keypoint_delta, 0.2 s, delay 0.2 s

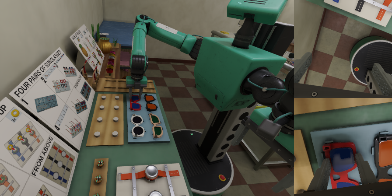R -13 505 741, 0 100 0, 98 0 19, 45. L 292 301 215, 0 100 0, -30 0 95, 110. Base. Camera 524, 6 57 82, 99 -11 0

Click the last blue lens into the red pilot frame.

R499496500545500508456500491 L500500500500500500500500500
